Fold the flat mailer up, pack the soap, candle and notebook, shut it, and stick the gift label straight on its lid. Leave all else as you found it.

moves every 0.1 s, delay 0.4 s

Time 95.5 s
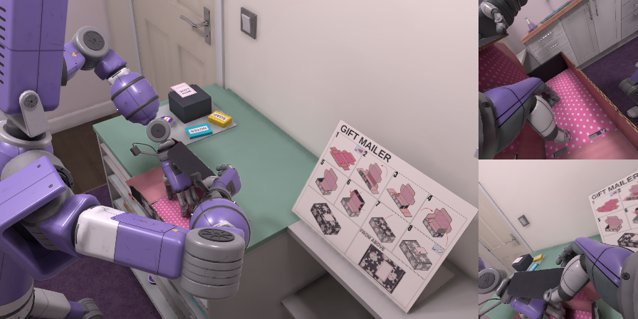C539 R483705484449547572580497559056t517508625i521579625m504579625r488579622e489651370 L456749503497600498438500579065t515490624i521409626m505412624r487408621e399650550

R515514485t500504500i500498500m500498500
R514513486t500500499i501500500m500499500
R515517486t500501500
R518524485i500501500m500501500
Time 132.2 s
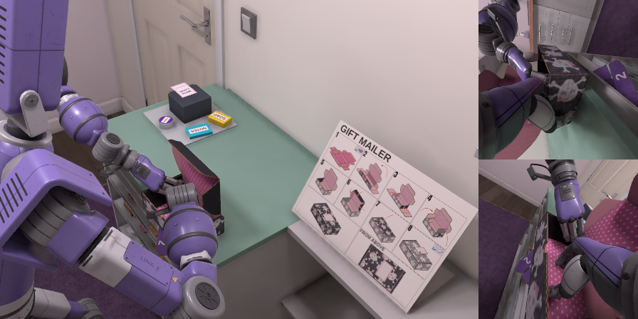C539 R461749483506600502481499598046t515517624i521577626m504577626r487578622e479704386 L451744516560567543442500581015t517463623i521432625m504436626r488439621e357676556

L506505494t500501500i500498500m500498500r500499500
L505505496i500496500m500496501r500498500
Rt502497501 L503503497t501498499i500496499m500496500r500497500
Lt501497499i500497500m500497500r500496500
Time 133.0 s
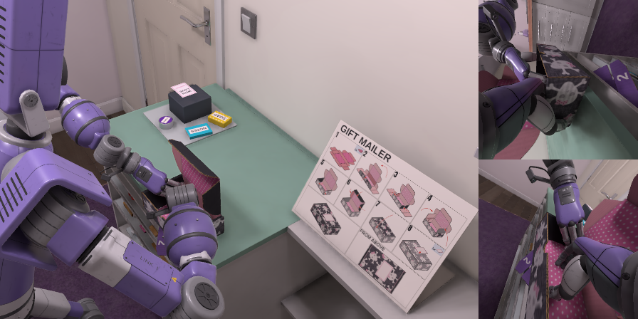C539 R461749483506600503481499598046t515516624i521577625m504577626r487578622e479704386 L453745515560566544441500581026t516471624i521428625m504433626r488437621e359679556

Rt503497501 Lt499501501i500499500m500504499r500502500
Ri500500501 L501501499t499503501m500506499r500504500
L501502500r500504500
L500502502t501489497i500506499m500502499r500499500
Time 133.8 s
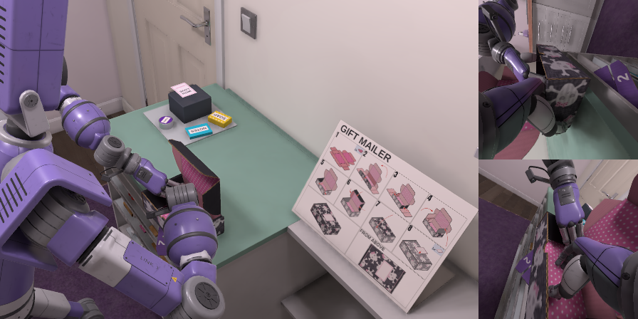C539 R461749483507600502481499598046t515517624i521577626m504577626r487578622e479704386 L453746514560567544441500581028t515474624i521426625m504435626r488438621e359679556

L499499502t502483494i500509498m501507498e500495502
L499499502t502481492i500511497m501507497
Ri500501500 L499498502t503479491i499513496m500509496
L499497503i499514496
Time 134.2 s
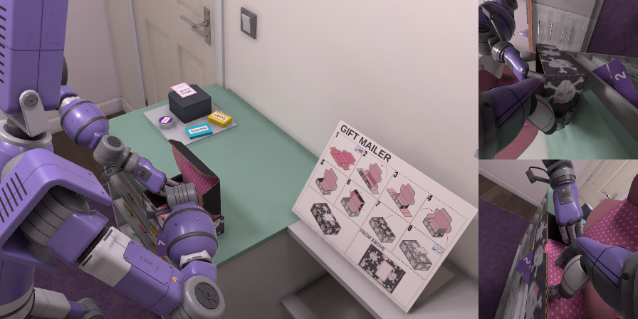C539 R461749483507600502481499598046t515517624i521577626m504577626r487578622e479704386 L452746516560567544441500581018t516466623i521431625m504435625r488435621e358678556

L499497503t502477490i499517495m500513495r500501500
L499497502r500503500
Rt502496500 L499497502
Ri499500500 L499496503i500517495
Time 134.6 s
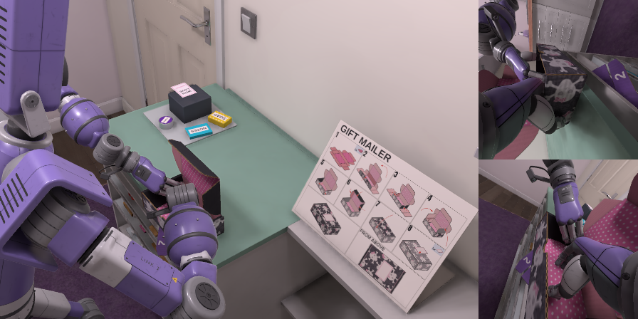C539 R461749483507600502481499598046t515517624i521578625m504577626r487578622e479704386 L452745516560567544441500581016t517464622i521431625m504435625r488435621e358677557

L499496503
L499497503
Rt502496501
Lt499480491
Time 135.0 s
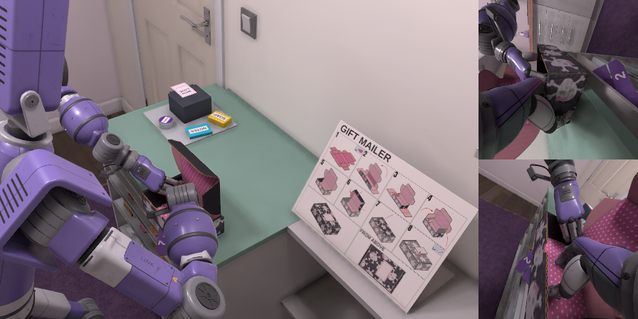C539 R461749483506600502481499598046t515517624i522577625m504577626r487578622e479704386 L451745516560567543441500581015t518463622i521431625m504435625r488438621e357676557

hold
L500499502t499485494i499513497m501510497
Rt501496501i498499501 L503501497t500495498i500504499m500503499
L506504493t500501500i500499500m500499500r500499500
L507505492i500498500m500498500r500498500
Rt502497501 L506505494t501499499i500496500m500496500r500497500
Rt503498501 Lt501497499i500497500m500496500r500497500
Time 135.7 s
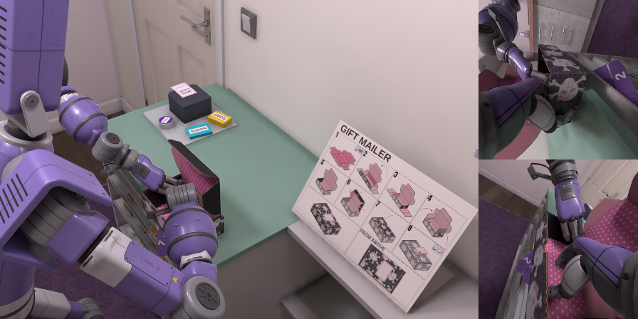C539 R461749483507600502480499598046t515517624i521578625m504577626r487578622e479704386 L451744516560567544441500581015t518463622i521431625m504435625r488438621e358676557

Li500497500r500497500
Ri500501500 Lt502493498
Lt502491497
Rt503497500 Lt502490497i501500500
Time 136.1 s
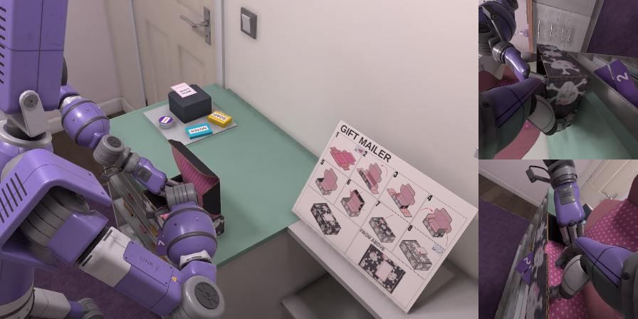C539 R461749483506600502480499598046t514516624i520576626m504577626r487578622e479704386 L453745514560567544441500580026t517472624i521428625m504433625r488436621e360678556

Lt503489497
Lt499497500i500501500m500501500r500499500
Ri500501500 Lt500488497i499508499m500504499
L501502499t501477493i499514498m501507498
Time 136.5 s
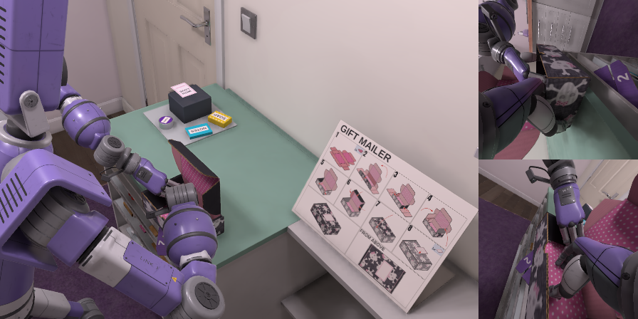C539 R461749483507600502480499598046t515516624i521577625m504577626r487578622e479704386 L453745514560566544441500580029t517472623i521425625m504431625r488433621e360678556

Rt503497501 L500502501t503469488i499516496m501508497
L500501501i500512497
L501500500t504472488i500511497m500506498r500503500
L500500500t504473489
Ri500500501 L500500501
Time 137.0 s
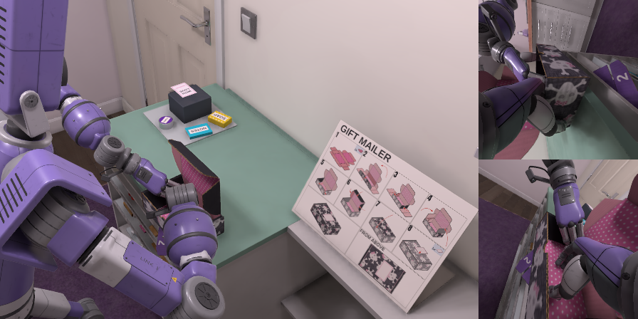C539 R461749483507600502481499598046t515516624i521577625m504577626r487578622e479704386 L452746515560566545440500580019t515468623i521433624m504436624r488432621e360678556

L499500502t503475490
L499499502i500512497m500507498
L499498502t503480492i500511497
Ri499500501 L500497502t502485494i499509498m500507498
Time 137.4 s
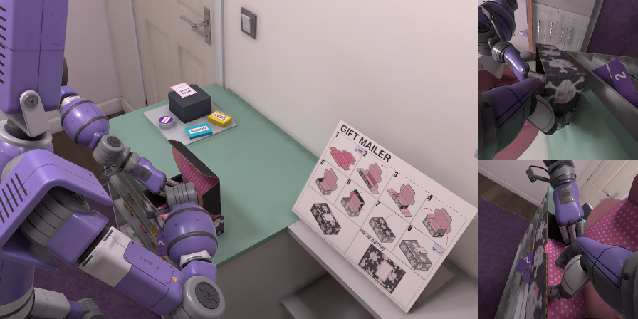C539 R461749483507600502481500598046t515517624i521577625m504577626r487578622e479704386 L452746516560567544441500581017t516466623i521432624m504436624r488435621e359678556

L500497502t502483493i499512497m500508497
L499497502t502480491i499514496m500509496
Ri499501500 L499497502t501479491i500515496m500510496
L499497502t501478491i500517496m501512496r500501500
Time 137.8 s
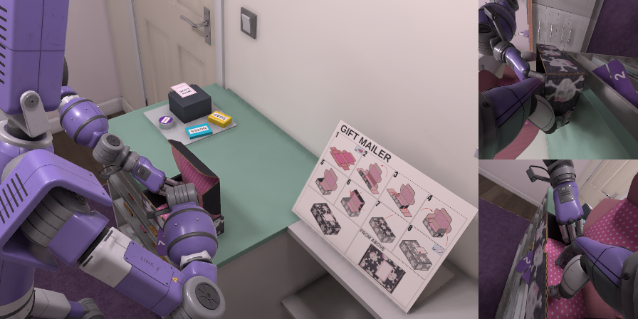C539 R461749483506600502481499598046t515517624i522577626m504577626r487578622e479704386 L451745516560567544441500581016t517464622i521431625m504435625r488435621e358677556

L499497502i500517495r500502500
L499497502i499518495m501513496r500503500
Rt502496500 Lm500513495
Ri498500500 L500498502
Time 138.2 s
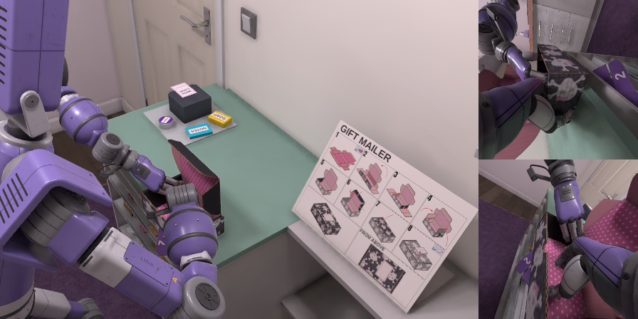C539 R461749483506600502480499598046t515517624i521577626m504577626r487578622e479704386 L451744516560567544441500581014t518462622i521431625m504435624r488435621e357676557

hold
Lt499480491i500514495
L502500499t499490496i500507498m500506498
L505503494t500501500i500499500m500499500
